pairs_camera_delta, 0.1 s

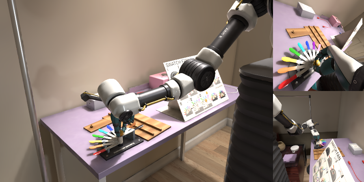R -64 154 858, 1 94 34, 25 -33 91, 18, tips 16 28 125, 24 60 125, 6 62 125, -11 43 56, -22 42 51. Base. Camera 508, -1 -94 -34

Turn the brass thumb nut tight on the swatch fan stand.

position x=+2 y=-1 z=+0 rotation rx=+0.3 ry=+2.8 rz=+0.9 grip=-15 thumb thumb_x=+1 thumb_y=+16 thumb_z=-4 index index_x=-3 index_y=-9 index_z=-3 middle middle_x=+0 middle_y=-7 middle_z=-3 ring ring_x=+0 ring_y=+0 ring_z=+0 little little_x=+0 little_y=+0 little_z=+0 | base forward=+0 left=+0 turn_left=+0.0
